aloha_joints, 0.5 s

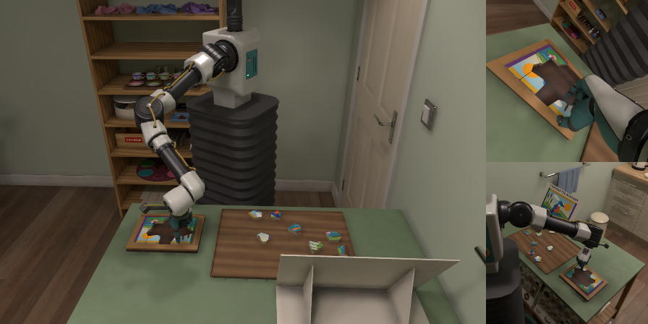R joints -29 69 80 93 -86 -150, 123 -570 52, 4 -5 -100, -68 73 -6, 27, tips 15 17 124, 15 76 126, 7 44 74, -10 41 66, -22 39 59. Torso joints 446. Base. Camera 887 -1296 898, -49 73 -48, 83 55 -1
[-0.511, 1.209, 1.398, 1.632, -1.504, -2.616, 0.29, 0.015, 0.017, 0.124, 0.015, 0.076, 0.126, 0.007, 0.044, 0.074, -0.010, 0.041, 0.066, -0.022, 0.039, 0.059, 0.446, 0.000, 0.000, 0.000]

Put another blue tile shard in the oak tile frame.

[-0.483, 1.255, 1.579, 1.769, -1.444, -2.237, 0.35, 0.015, 0.014, 0.125, 0.015, 0.080, 0.126, 0.007, 0.044, 0.074, -0.010, 0.040, 0.066, -0.021, 0.039, 0.059, 0.446, 0.000, 0.000, 0.000]
